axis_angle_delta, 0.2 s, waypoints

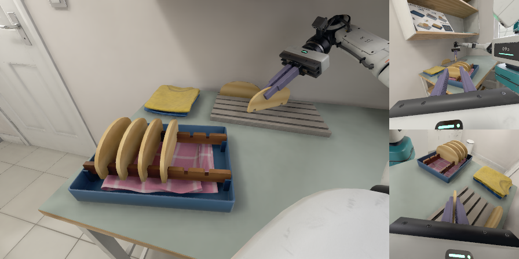R 386 -523 106, 21 74 -64, 97 -24 3, 7. L 492 178 180, -13 -99 -1, -99 13 0, 35. Base. Head -37 38. Camera 139 -52 334, 63 -47 -61, -60 -80 0

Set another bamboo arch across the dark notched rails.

right position: -1.9 4.9 0.7; rotation: 0.15 0.08 0.99 6.6; gripper: 0.0
left position: 0.0 0.0 0.0; rotation: -0.94 0.18 0.28 0.2
